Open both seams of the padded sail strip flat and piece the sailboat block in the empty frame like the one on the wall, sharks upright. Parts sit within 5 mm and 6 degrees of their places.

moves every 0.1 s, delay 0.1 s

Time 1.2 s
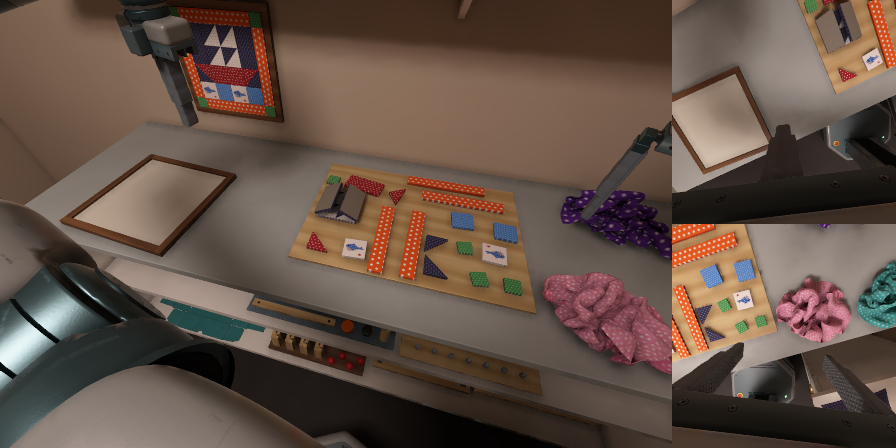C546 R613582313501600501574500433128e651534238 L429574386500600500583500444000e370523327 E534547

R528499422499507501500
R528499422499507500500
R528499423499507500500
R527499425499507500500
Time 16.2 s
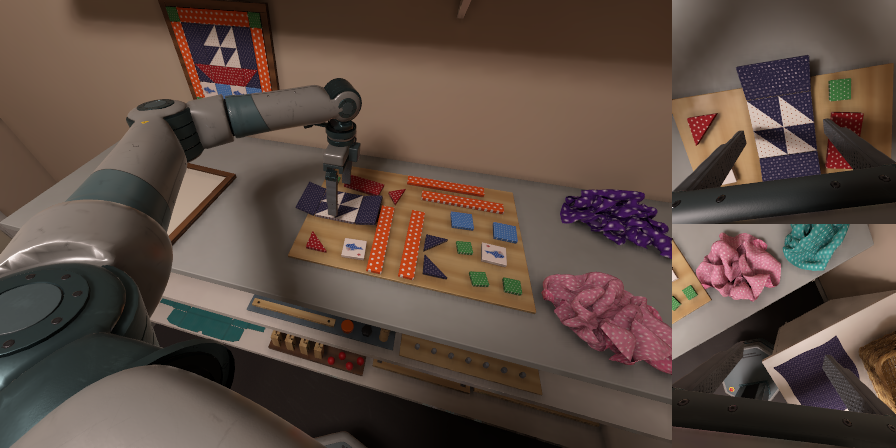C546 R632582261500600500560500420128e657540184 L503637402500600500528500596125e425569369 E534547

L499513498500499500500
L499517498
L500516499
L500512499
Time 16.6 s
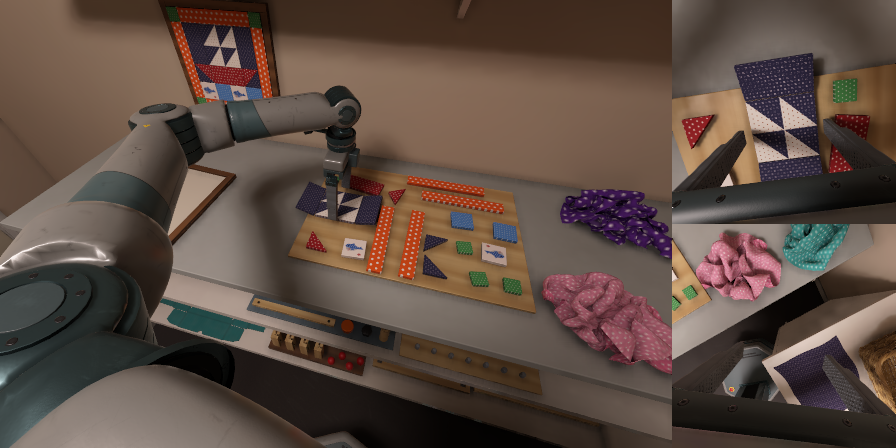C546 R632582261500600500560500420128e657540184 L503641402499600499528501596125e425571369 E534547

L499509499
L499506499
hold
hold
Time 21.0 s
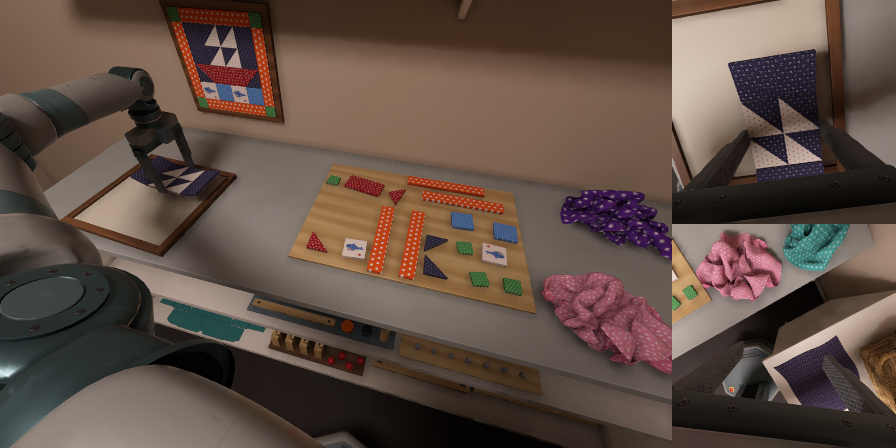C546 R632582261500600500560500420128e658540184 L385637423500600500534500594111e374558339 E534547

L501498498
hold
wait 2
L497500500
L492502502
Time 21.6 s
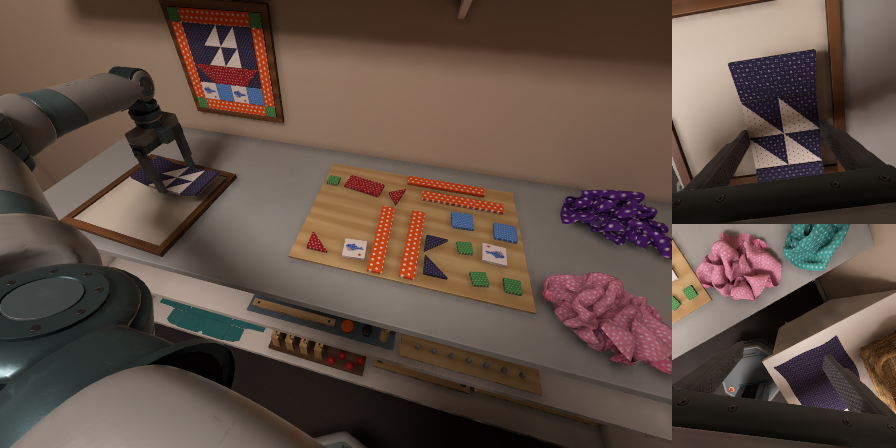C546 R632582261500600500560500420128e658540184 L385637423500600500534500594111e374558339 E534547

L486504504
L481505505
L478505506
L477505506
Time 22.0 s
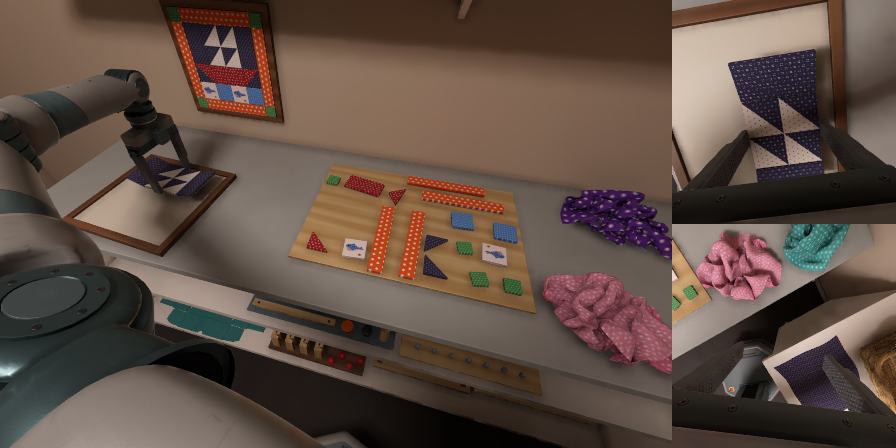C546 R632582261500600500560500420128e658540184 L379639425500600500534500594111e376559340 E534547

L480505505e508502510
L485505504
L492507502
L497509500
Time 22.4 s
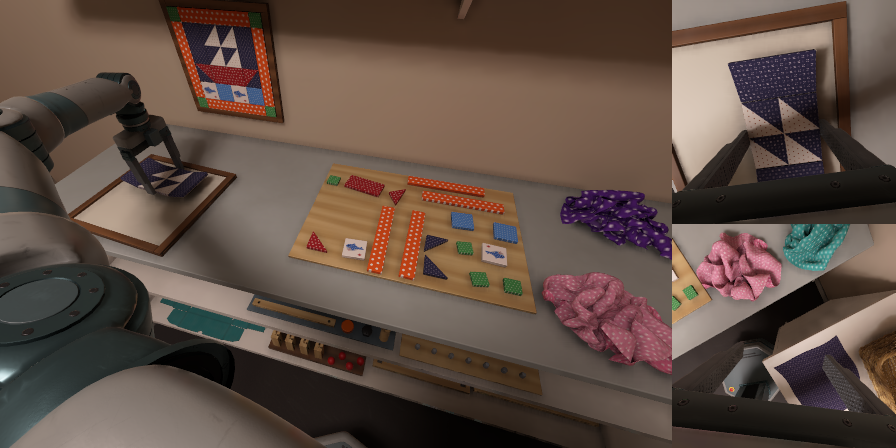C546 R632582261500600500560500420128e658540184 L373641427500600500534500594111e378560342 E534547

L499509499
L500507499
L500503499
L500502498500500500510
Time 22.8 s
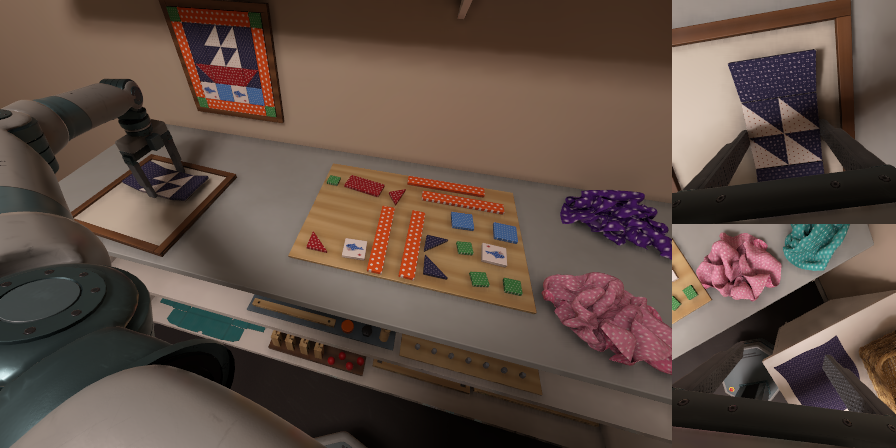C546 R632582261500600500560500420128e658540184 L373645427500600500534500594111e379561343 E534547

L500500498500500500509
hold
hold
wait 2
L500491499500500500508
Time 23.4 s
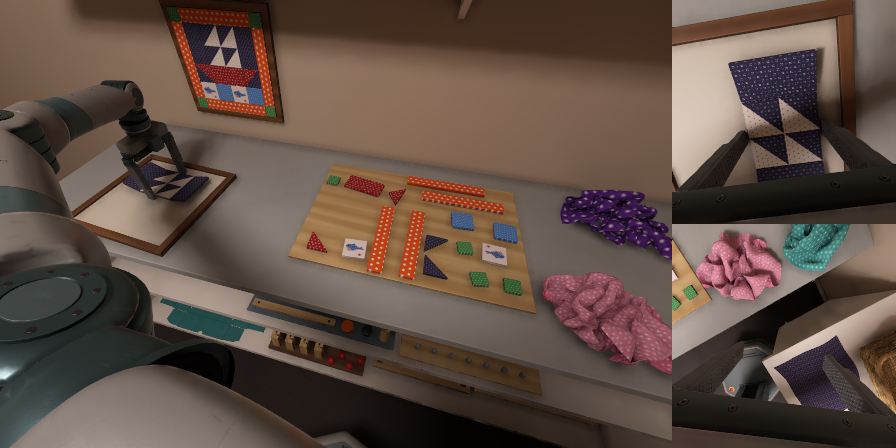C546 R632582261500600500560500420128e658540184 L373645427500600500534500594120e379561343 E534547

L500484499500501500500
L500481499500508500500
L500485499500518500500
L501491499500532500500
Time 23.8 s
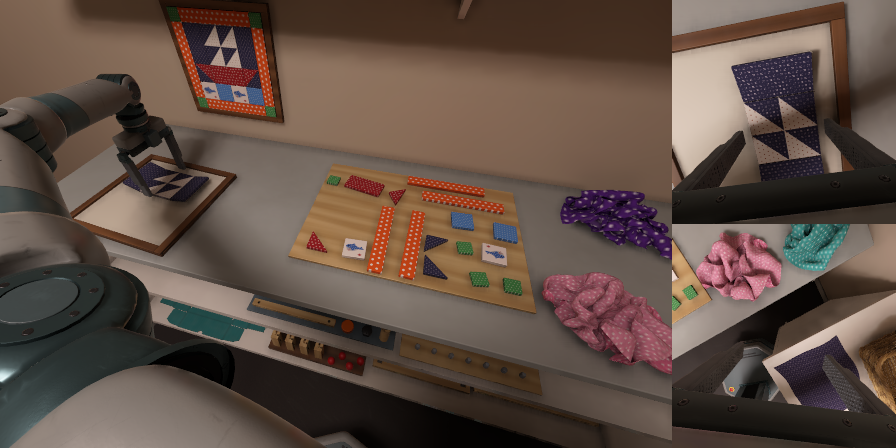C546 R632582261500600500560500420128e658540184 L372640427500600500542500591128e378560343 E534547

L501495499500543500500
L501498499500551500500
L500498498500555500500
L500498499500557500500
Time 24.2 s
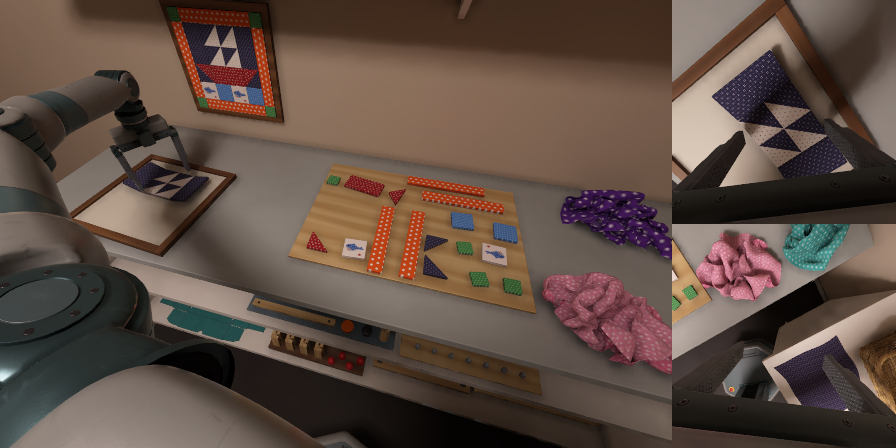C546 R632582261500600500560500420128e658540184 L373640427500600500579500561128e378560343 E534547

L500498499500557500500
L500499499500554500500
L501499498500549500500
L500498498500539500500
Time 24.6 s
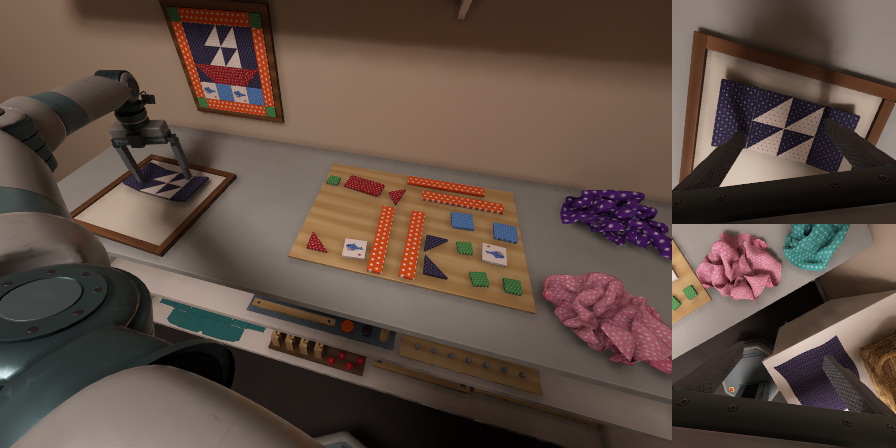C546 R632582261500600500560500420128e658540184 L373640427500600500600500499128e378560343 E534547

L500498499500529500500
L500500499501516500500
L501504499
L500506499500502500500
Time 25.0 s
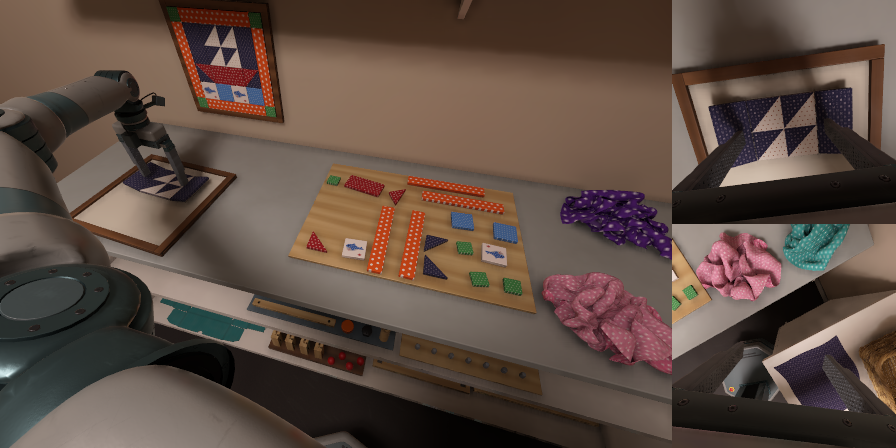C546 R632582261500600500560500420128e658540184 L373640427500600500594500467128e378561343 E534547

L500507499
L500507499500500500500
L500506499
L500504498
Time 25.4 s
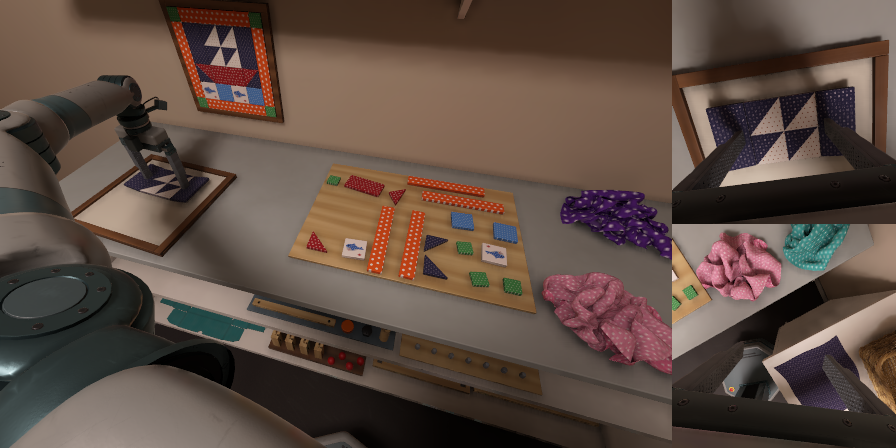C546 R632582261500600500560500420128e658540184 L373643427500600500594500466128e378562343 E534547

L500502498
L500502498
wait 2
L501493498
L505484498
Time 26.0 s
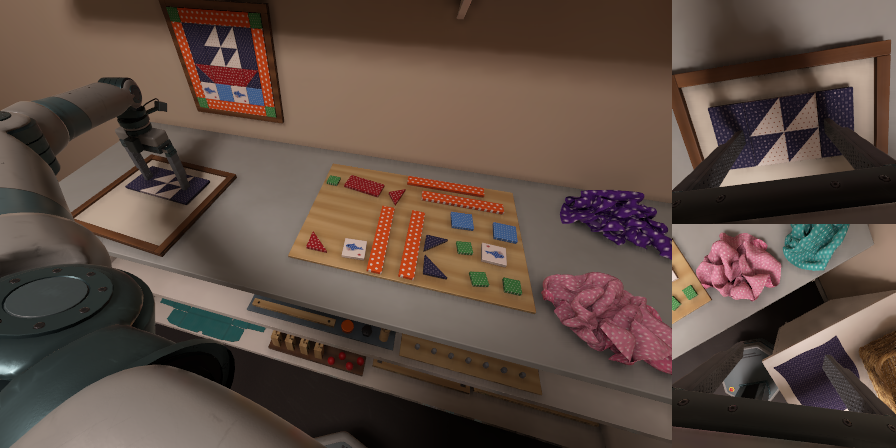C546 R632582261500600500560500420128e658540184 L372643427500600500594500466128e378562343 E534547

L520475499
L538472498
L559476498500501500500e501491503
L572483498500502500496e507495507
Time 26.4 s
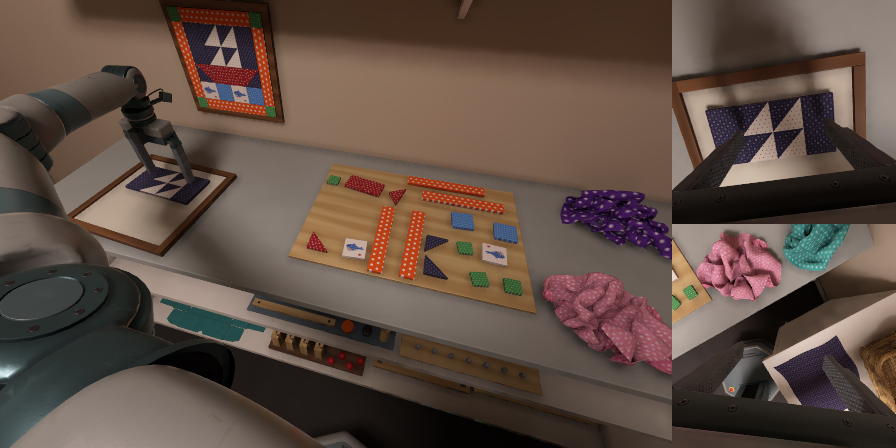C546 R632582261500600500560500420128e658540184 L383635427500600500594500466128e377559342 E534547

L580490498
L582495497500502499500
L583497497500502499500
L583498497
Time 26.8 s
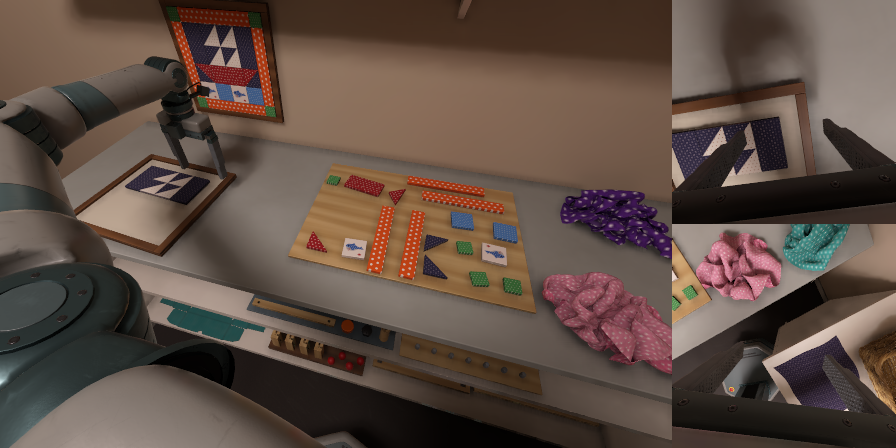C546 R632582261500600500560500420128e658540184 L411633426500600500593500464124e381559346 E534547

L583499497499502500500
L582499498500502500500
L582499498500502500500
L582499498500502499500e543505528
